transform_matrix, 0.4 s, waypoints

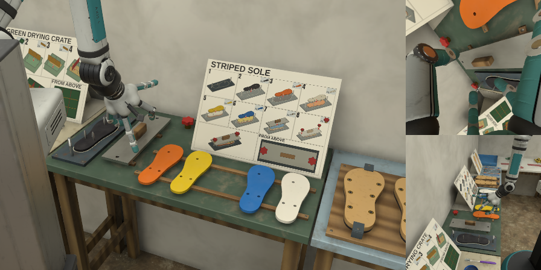R 475 -211 155, 55 -27 -79, 34 94 -8, 80, tips 0 -48 147, 113 -37 129, 28 39 147, -28 39 146, -109 -35 133. Base. Camera -644 -378 767, 85 -3 -52, -2 -100 1
matrix: -0.767 0.336 0.547 0.475 0.220 0.938 -0.267 -0.211 -0.603 -0.085 -0.793 0.155; gripper: 0.080; thumb: 0.000 -0.048 0.147; index: 0.113 -0.037 0.129; middle: 0.028 0.039 0.147; ring: -0.028 0.039 0.146; little: -0.109 -0.035 0.133
base: 0.000 0.000 0.000

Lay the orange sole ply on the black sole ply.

matrix: -0.926 0.325 0.194 0.437 0.302 0.943 -0.140 -0.263 -0.228 -0.071 -0.971 0.083; index: 0.112 -0.037 0.130; ring: -0.029 0.039 0.146; little: -0.113 -0.037 0.129
